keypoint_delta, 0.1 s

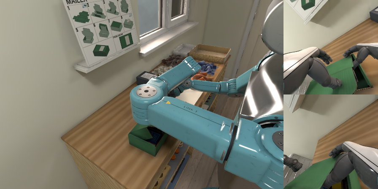R 45 562 675, -48 16 -86, -75 43 50, 74, tips 12 0 123, 21 87 126, 5 90 125. L 75 483 617, 0 100 0, 97 0 -24, 65, tips 15 -7 124, 21 -87 125, 5 -87 125. Base. Camera 686, -3 58 82, 100 6 0

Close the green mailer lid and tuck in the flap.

R499497502487508508514494490t504516502i500491500m499493500 L504525498503500498494500501t499503500i500500500 B500500500
